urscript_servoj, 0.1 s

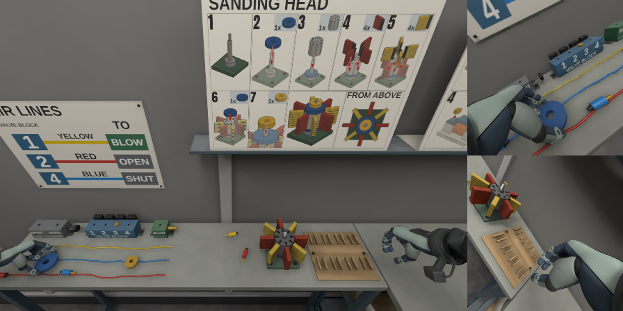R joints 169 33 -35 123 -11 -6 -54, 416 -399 160, 0 0 -100, 98 17 0, 15, tips 13 25 105, 19 53 105, 6 53 105, -8 34 56. L joints 88 71 42 43 -4 -53 -58, 472 585 19, 1 -41 -91, -100 1 -1, 34, tips 13 -7 105, 13 -70 106, 5 -36 59, -8 -34 53. Torso joints 683. Base. Head 0 35. Camera 142 1 653, 82 0 -57, 0 -100 0
servoj([2.9563, 0.5844, -0.6067, 2.1481, -0.1859, -0.1065, -0.9383]) # right
rq_move(207) # right
set_thumb([0.013, 0.025, 0.105]) # right
set_index([0.019, 0.053, 0.105]) # right
set_middle([0.006, 0.053, 0.105]) # right
set_ring([-0.008, 0.034, 0.056]) # right
servoj([1.5440, 1.2446, 0.7359, 0.7523, -0.0749, -0.9279, -1.0148]) # left
rq_move(149) # left
set_thumb([0.013, -0.007, 0.105]) # left
set_index([0.013, -0.070, 0.106]) # left
set_middle([0.005, -0.036, 0.059]) # left
set_ring([-0.008, -0.034, 0.053]) # left
set_torso([0.683])
set_base([0.000, 0.000, 0.0000])
set_head([-0.0020, 0.6094])

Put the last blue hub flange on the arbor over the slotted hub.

servoj([2.9581, 0.5846, -0.6088, 2.1492, -0.1866, -0.1065, -0.9398]) # right
rq_move(205) # right
set_index([0.019, 0.054, 0.105]) # right
servoj([1.8207, 1.2795, 0.5512, 0.8578, 0.0444, -0.9108, -1.0748]) # left
rq_move(195) # left
set_thumb([0.014, -0.029, 0.102]) # left
set_index([0.014, -0.049, 0.102]) # left
set_middle([0.005, -0.036, 0.057]) # left
set_ring([-0.008, -0.034, 0.051]) # left
